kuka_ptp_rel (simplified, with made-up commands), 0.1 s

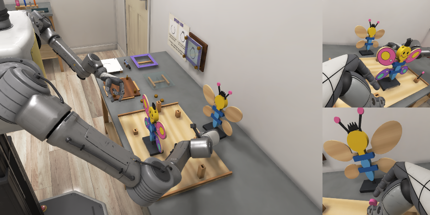R joints 42 35 -69 72 37 -5 85, 738 -75 90, 4 78 -63, 100 -2 4, 10, tips 15 31 134, 16 69 135, 7 47 81, -11 44 71. L joints 6 77 -57 121 -22 4 129, 403 206 181, -16 -75 -64, -98 21 -1, 8, tips 16 -34 134, 17 -68 136, 7 -47 80, -11 -43 71. Torso joints 805. Base. Camera 192 -793 901, 33 72 -60, 92 -38 4

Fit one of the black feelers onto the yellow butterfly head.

R: PTP_REL {A1 -0.03, A2 -0.13, A3 0.01, A4 -0.15, A5 -0.01, A6 0.05, A7 -0.06}
R: GRIP(10.7)
L: GRIP(7.3)
